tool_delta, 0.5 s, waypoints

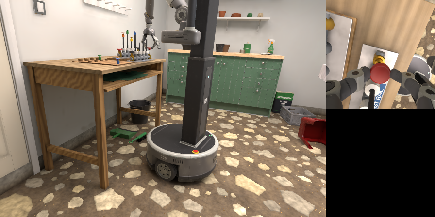R -131 41 1971, 3 100 0, 99 -3 -12, 34, tips 0 -31 175, 30 94 176, 0 27 177, -30 95 176. Base. Camera 999, 1 32 95, 100 -5 0

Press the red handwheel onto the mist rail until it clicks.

R498499517501500500485t500529489i500500500m500457479r500500500 B500500500
